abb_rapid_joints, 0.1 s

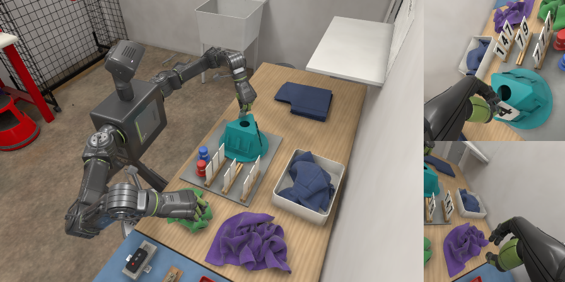R joints 85 63 -36 80 99 -90 -21, 506 -377 321, 20 16 -97, 74 62 26, 21, tips 15 29 124, 23 65 125, 6 65 125, -10 40 66, -22 40 59. L joints 102 60 -74 108 94 -90 10, 444 255 215, -10 21 -97, -78 59 21, 0, tips 15 -41 124, 23 -54 125, 6 -52 125, -10 -43 56, -22 -42 51. Torso joints 370. Base. Camera 749 -729 1020, -31 64 -70, 92 40 -4
T_ROB_R: MoveAbsJ [84.8,62.9,-35.8,79.7,98.7,-90.0,-20.5], vmax, fine, tool0;
T_ROB_R: g_MoveTo 20.5;
T_ROB_R: Set_thumb [14.6,29.2,124.0];
T_ROB_R: Set_index [23.2,64.5,125.4];
T_ROB_R: Set_middle [6.0,64.9,125.2];
T_ROB_R: Set_ring [-9.8,40.1,65.8];
T_ROB_R: Set_little [-21.8,39.5,59.3];
T_ROB_L: MoveAbsJ [102.1,60.4,-74.1,108.1,93.9,-89.7,9.7], vmax, fine, tool0;
T_ROB_L: g_MoveTo 0.0;
T_ROB_L: Set_thumb [15.1,-41.3,124.3];
T_ROB_L: Set_index [23.0,-53.5,124.9];
T_ROB_L: Set_middle [6.3,-52.3,125.1];
T_ROB_L: Set_ring [-10.2,-43.1,55.9];
T_ROB_L: Set_little [-21.8,-41.7,50.8];
Set_torso [370.1];
Set_base [0.0,0.0,0.0];

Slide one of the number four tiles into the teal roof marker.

T_ROB_R: g_MoveTo 20.7;
T_ROB_R: Set_thumb [14.6,29.3,124.0];
T_ROB_R: Set_index [23.2,64.6,125.3];
T_ROB_R: Set_middle [6.3,65.7,125.3];
T_ROB_R: Set_ring [-9.8,39.6,65.5];
T_ROB_R: Set_little [-21.6,39.5,59.4];
T_ROB_L: MoveAbsJ [100.0,61.5,-74.2,105.9,95.7,-88.5,8.1], vmax, fine, tool0;
T_ROB_L: g_MoveTo 0.5;
T_ROB_L: Set_thumb [20.2,-85.3,96.2];
T_ROB_L: Set_index [18.4,-31.7,113.2];
T_ROB_L: Set_middle [3.4,-27.3,107.2];
T_ROB_L: Set_ring [-10.6,-42.6,55.5];
T_ROB_L: Set_little [-21.4,-41.6,50.8];
